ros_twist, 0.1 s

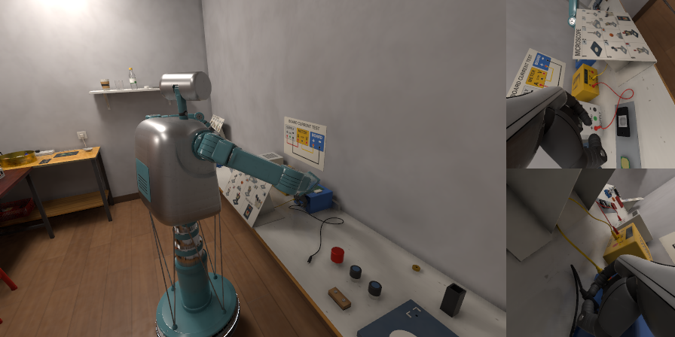R 533 -287 38, 19 -6 -98, 29 96 0, 1, tips 18 34 106, 19 57 108, 7 45 63. L 459 401 254, 32 10 -94, -29 96 0, 9, tips 18 -30 106, 18 -64 108, 6 -44 74. Base. Camera -366 -1021 698, 58 73 -36, 78 -63 -4

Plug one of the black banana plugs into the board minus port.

right_twist: {linear: {x: 0.010, y: -0.003, z: 0.002}, angular: {x: 0.00, y: 0.00, z: 0.00}}
right_gripper: {position: 0.000}
right_thumb: {thumb_x: 0.000, thumb_y: 0.000, thumb_z: 0.000}
right_index: {index_x: 0.000, index_y: 0.000, index_z: 0.000}
right_middle: {middle_x: 0.000, middle_y: 0.000, middle_z: 0.000}
left_twist: {linear: {x: 0.000, y: 0.000, z: 0.000}, angular: {x: 0.00, y: 0.00, z: 0.00}}
left_gripper: {position: 0.009}
left_thumb: {thumb_x: 0.000, thumb_y: 0.000, thumb_z: 0.000}
left_index: {index_x: 0.000, index_y: 0.000, index_z: 0.000}
left_middle: {middle_x: 0.000, middle_y: 0.000, middle_z: 0.000}
cmd_vel: {linear: {x: 0.000, y: 0.000}, angular: {z: 0.00}}
